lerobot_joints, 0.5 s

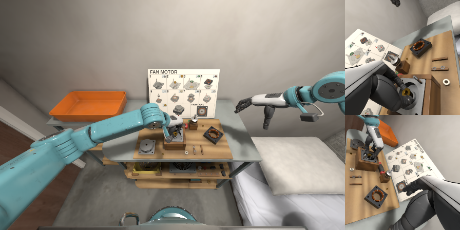R joints 44 73 -29 114 86 -67 -8, 457 -323 218, 0 0 -100, 76 65 0, 96, tips 15 -12 123, 21 106 124, 4 106 125. L joints 62 22 -73 104 41 -67 32, 467 -14 94, -1 0 -100, -71 70 0, 8, tips 15 -31 125, 15 -62 125, 7 -45 63. Torso joints 320. Base. Head 0 47. Camera 143 0 575, 68 0 -73, 0 -100 0
{"right_j1.pos": 43.8, "right_j2.pos": 72.9, "right_j3.pos": -29.4, "right_j4.pos": 114.3, "right_j5.pos": 85.9, "right_j6.pos": -67.0, "right_j7.pos": -7.9, "right_grip.pos": 100, "right_thumb_x.pos": 15.0, "right_thumb_y.pos": -12.0, "right_thumb_z.pos": 123.1, "right_index_x.pos": 21.2, "right_index_y.pos": 105.6, "right_index_z.pos": 124.2, "right_middle_x.pos": 4.1, "right_middle_y.pos": 106.3, "right_middle_z.pos": 125.3, "left_j1.pos": 61.6, "left_j2.pos": 22.3, "left_j3.pos": -72.8, "left_j4.pos": 103.7, "left_j5.pos": 40.7, "left_j6.pos": -67.0, "left_j7.pos": 31.7, "left_grip.pos": 8, "left_thumb_x.pos": 15.4, "left_thumb_y.pos": -30.8, "left_thumb_z.pos": 124.5, "left_index_x.pos": 15.3, "left_index_y.pos": -62.0, "left_index_z.pos": 125.3, "left_middle_x.pos": 7.0, "left_middle_y.pos": -45.0, "left_middle_z.pos": 63.0, "t1.pos": 319.7, "forward.pos": 0.0, "left.pos": 0.0, "turn_left.pos": 0.0, "pan.pos": 0.0, "tilt.pos": 47.1}

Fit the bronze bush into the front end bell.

{"right_j1.pos": 43.8, "right_j2.pos": 72.9, "right_j3.pos": -29.4, "right_j4.pos": 114.3, "right_j5.pos": 85.9, "right_j6.pos": -67.0, "right_j7.pos": -7.9, "right_grip.pos": 100, "right_thumb_x.pos": 15.0, "right_thumb_y.pos": -12.0, "right_thumb_z.pos": 123.1, "right_index_x.pos": 21.2, "right_index_y.pos": 105.6, "right_index_z.pos": 124.3, "right_middle_x.pos": 4.0, "right_middle_y.pos": 106.3, "right_middle_z.pos": 125.3, "left_j1.pos": 61.2, "left_j2.pos": 22.3, "left_j3.pos": -73.0, "left_j4.pos": 102.7, "left_j5.pos": 40.4, "left_j6.pos": -65.9, "left_j7.pos": 31.1, "left_grip.pos": 0, "left_thumb_x.pos": 16.5, "left_thumb_y.pos": -39.8, "left_thumb_z.pos": 122.2, "left_index_x.pos": 16.4, "left_index_y.pos": -53.3, "left_index_z.pos": 122.7, "left_middle_x.pos": 6.9, "left_middle_y.pos": -45.1, "left_middle_z.pos": 63.0, "t1.pos": 319.7, "forward.pos": -0.1, "left.pos": -0.2, "turn_left.pos": 0.0, "pan.pos": 0.1, "tilt.pos": 47.2}
